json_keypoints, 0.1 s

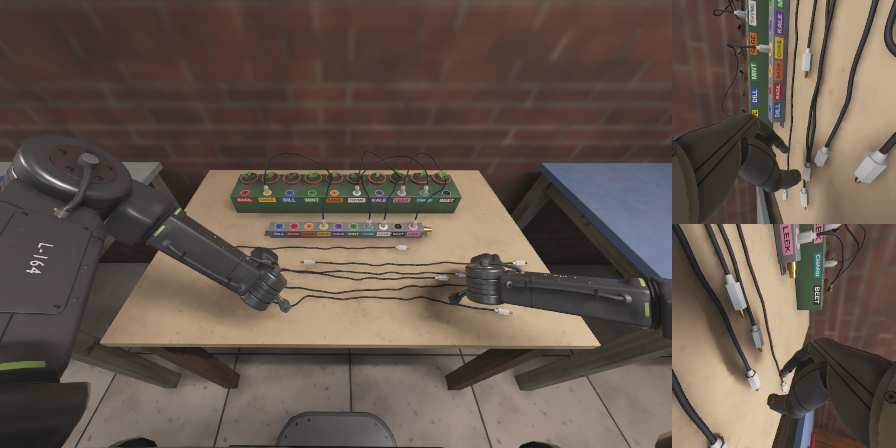R 459 -406 849, -3 -68 -74, 100 -5 0, 14, tips 12 20 104, 13 58 106, 5 36 62, -8 34 55, -18 33 50. L 475 212 860, 19 63 -75, -96 29 1, 15, tips 13 -21 105, 13 -59 105, 6 -37 63, -8 -34 55, -18 -33 50. Base. Camera 135 -2 1408, 68 1 -73, 1 -100 0
{"right": {"points": [462.7, -325.0, 937.9, 441.7, -405.3, 849.5, 475.8, -406.8, 849.4], "thumb": [12.3, 20.5, 104.2], "index": [13.0, 58.1, 105.6], "middle": [5.4, 36.3, 61.9], "ring": [-8.5, 34.2, 55.4], "little": [-18.0, 33.0, 50.0]}, "left": {"points": [451.9, 136.3, 950.0, 458.1, 217.4, 860.1, 491.1, 207.3, 859.9], "thumb": [12.6, -20.5, 104.7], "index": [12.9, -58.8, 104.9], "middle": [5.5, -36.6, 62.5], "ring": [-8.1, -33.5, 55.5], "little": [-17.7, -32.6, 49.8]}, "base": [0.0, 0.0, 0.000]}

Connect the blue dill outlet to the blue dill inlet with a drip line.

{"right": {"points": [461.2, -323.3, 933.8, 440.4, -404.3, 846.1, 474.5, -405.8, 846.0], "thumb": [12.2, 20.5, 104.2], "index": [12.9, 57.9, 105.5], "middle": [5.4, 36.4, 62.0], "ring": [-8.6, 34.9, 54.6], "little": [-17.7, 33.1, 50.1]}, "left": {"points": [450.6, 136.7, 948.4, 456.9, 218.2, 858.8, 489.9, 208.0, 858.5], "thumb": [12.7, -20.6, 104.7], "index": [12.8, -59.1, 105.0], "middle": [4.7, -36.6, 62.1], "ring": [-8.2, -34.1, 55.7], "little": [-17.5, -32.6, 49.9]}, "base": [-0.1, 0.0, 0.000]}
